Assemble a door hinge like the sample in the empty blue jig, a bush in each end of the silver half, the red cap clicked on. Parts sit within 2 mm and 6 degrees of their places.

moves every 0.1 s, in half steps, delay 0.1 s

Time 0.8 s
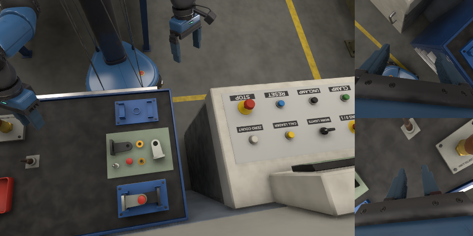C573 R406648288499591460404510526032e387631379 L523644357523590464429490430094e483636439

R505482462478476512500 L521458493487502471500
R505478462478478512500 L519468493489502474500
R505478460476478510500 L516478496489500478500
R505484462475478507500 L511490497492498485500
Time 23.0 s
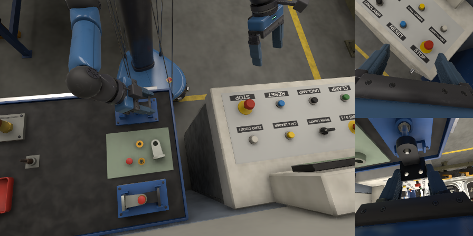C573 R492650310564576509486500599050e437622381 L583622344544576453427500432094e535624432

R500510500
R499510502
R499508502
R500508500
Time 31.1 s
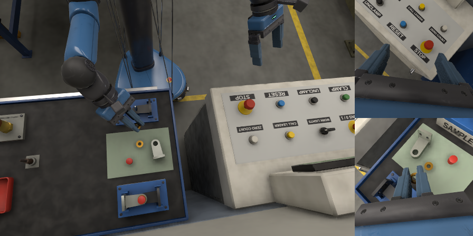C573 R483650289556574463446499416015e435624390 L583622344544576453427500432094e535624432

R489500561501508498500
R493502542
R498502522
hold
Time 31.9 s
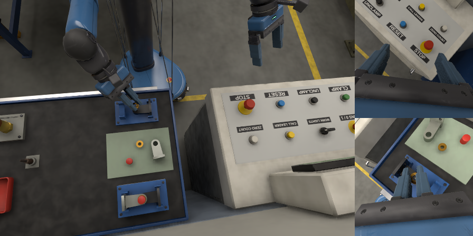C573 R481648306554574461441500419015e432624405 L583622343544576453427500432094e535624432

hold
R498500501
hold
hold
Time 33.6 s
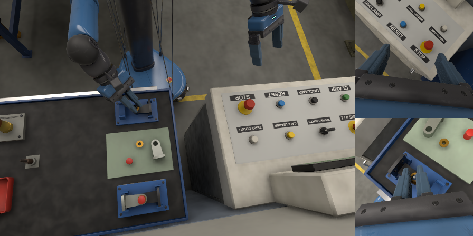C573 R480654306554574461441500419015e432624406 L583622344544576453427500432094e535624432

R500512500
R499510502
R499510502
R500508500
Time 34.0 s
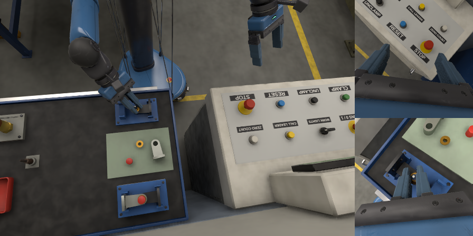C573 R480656306554574461441500419015e432624407 L583622344544576453427500432094e535624432

R498504499
hold
hold
R500502500499502502513
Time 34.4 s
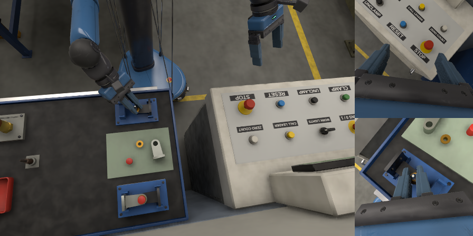C573 R480657306554574460441500419015e432624407 L583622344544576453427500432094e535624432

hold
hold
hold
R500498500
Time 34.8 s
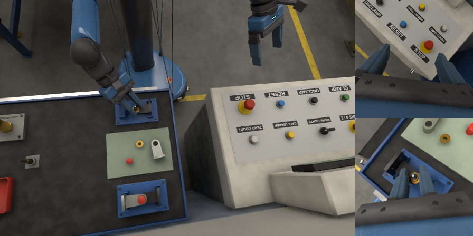C573 R480658306553574460440499420028e431624407 L583622344544576453427500432094e535624432

R497480503500496500500
R492460508498492501500
R496456499485472510500
R504466487472448519500
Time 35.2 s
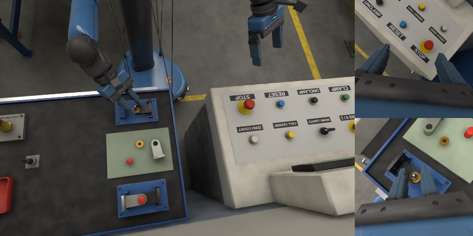C573 R479653307554574461443498418028e432624407 L583622344544576453427500432094e535624432

R511480476466436524500
R512492470464434523500
R515496469463432521500
R515498469461432520500
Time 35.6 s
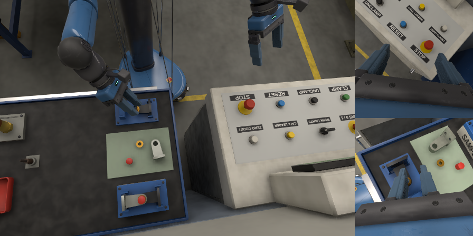C573 R481648303558575468486470406028e434624398 L583622344544576453427500432094e535624432

R515498469460432518500
R512498470460432516500
R512498470460432516500
R513500468458432515500
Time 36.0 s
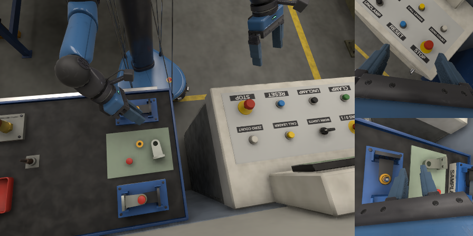C573 R485648295562575477538445425028e435623386 L583622344544576453427500432094e535624432

R515500467457432513500
R513500468458432511500
R513500468458432509500
R513498468459432507500
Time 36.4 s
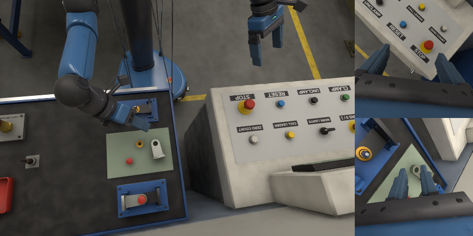C573 R488648288565575486571434475028e437621374 L583622344544576453427500432094e535624432

R513498468457432507500
R513498468455432504500
R514500471456432502500
R512500470456432502500
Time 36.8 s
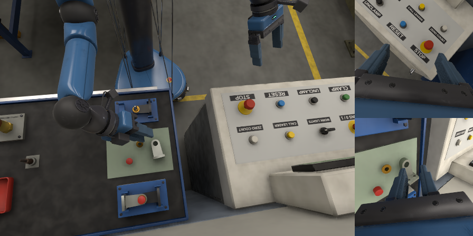C573 R491648281566575496571439536028e439616362 L583622344544576453427500432094e535624432

R513500468456432500500
R513498468457432498500
R513500468457432498500
R510502470457432496500
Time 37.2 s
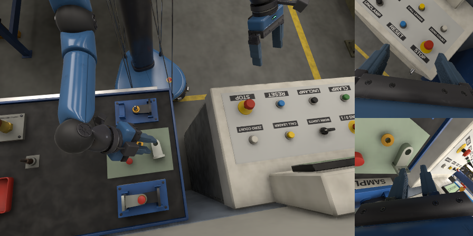C573 R493648275566575505544456579028e442609349 L583622344544576453427500432094e535624432

R510502472458434495500
R509504474458438493500
R507508481469450493500
R505510489478464496500
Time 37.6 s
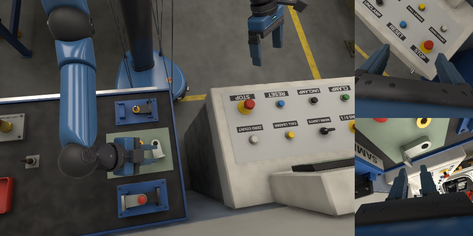C573 R496649268564576515490489599028e444600337 L583622344544576453427500432094e535624432

R502506494487480496500
hold
hold
hold
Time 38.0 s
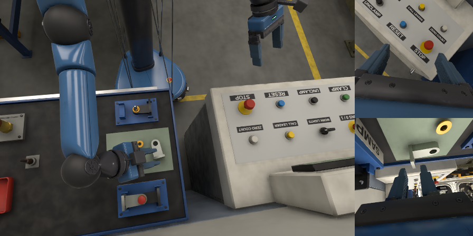C573 R497651266563575518472500596028e445595333 L583622344544576453427500432094e535624432

R510514503499502502500
R517528505
R513534504
R508532502
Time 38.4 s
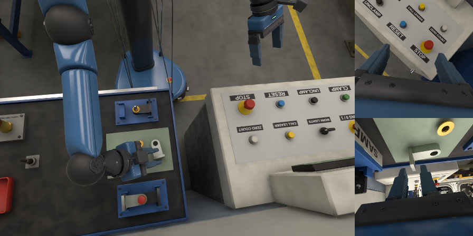C573 R499654267563576517473500596028e446595334 L583622344544576453427500432094e535624432

R504522501
R500510500
hold
R500500500
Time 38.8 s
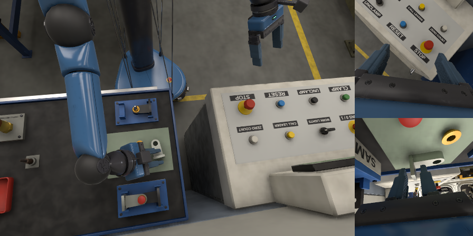C573 R500659267563576517473500596028e447594332 L583622344544576453427500432094e535624432

R500500500500500500472
hold
hold
hold
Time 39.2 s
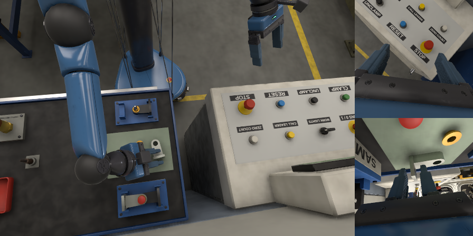C573 R500659267563576517473500596028e447594332 L583622344544576453427500432094e535624432

hold
hold
hold
hold
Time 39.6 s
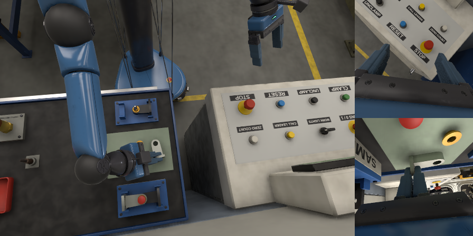C573 R500659267563576517473500596007e447594332 L583622344544576453427500432094e535624432

R499496502
R499482504500504500500
R496464507500510500500
R489462516500520500500
R483468524501530498500
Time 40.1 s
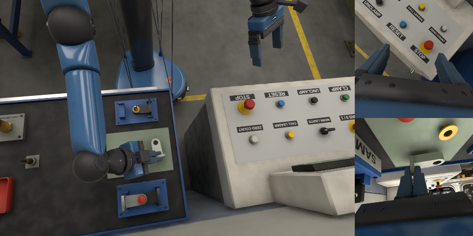C573 R499656267563576515477500597007e446598336 L583622343544576453427500432094e535624432

R480472528501534498500
R480472526501534498500
R480476526501534498500
R480478526500534500500
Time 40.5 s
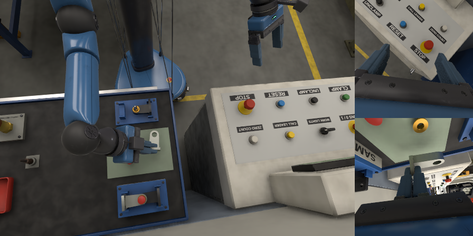C573 R495649273565576499502500600007e442611352 L583622344544576453427500432094e535624432

R480480526500534500500
R480484528501534498500
R477486529501534498500
R478488527500534500500
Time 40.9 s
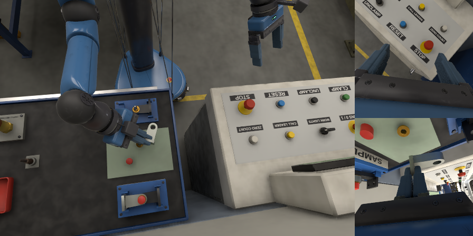C573 R491646278563576483525500597007e439618366 L583622343544576453427500432094e535624432

R478490527500534500500
R478492527500534500500
R475494528500534500500
R475496528500534500500
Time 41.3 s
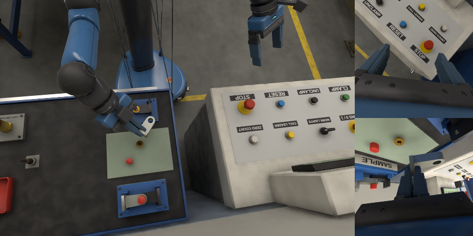C573 R485643284555576465553500585007e437622380 L583622344544576453427500432094e535624432

R475496528501534498500
R475496530501534498500
R475496530500534500500
R475498530498536499500
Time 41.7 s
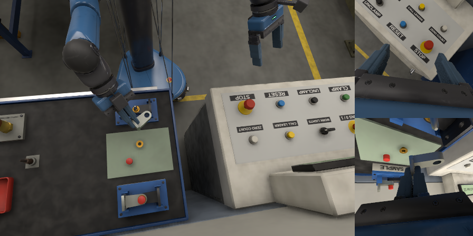C573 R480643291544576452574500568007e435624392 L583622344544576453427500432094e535624432

R475500530498536499500
R475500530500534500500
R475500530500534500500
R474502532500534500500
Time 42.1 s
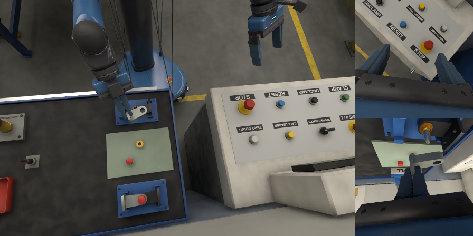C573 R474643297529576441589501545007e432624403 L583622344544576453427500432094e535624432

R475502530500532500500
R475502528501530498500
R481502522501524498500
R487500515498516499500
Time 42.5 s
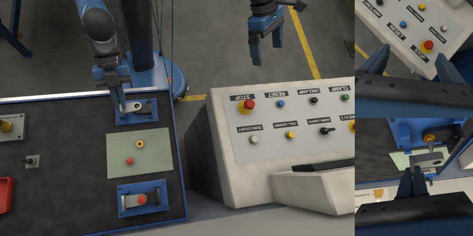C573 R468644304514576436598501521007e428623410 L583622344544576453427500432094e535624432

R493500509500508500500
hold
hold
hold
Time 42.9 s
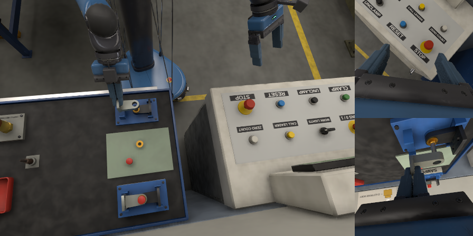C573 R467644306509576435599500514007e427623412 L583622344544576453427500432094e535624432

hold
R499502502
R499506502
R499508502
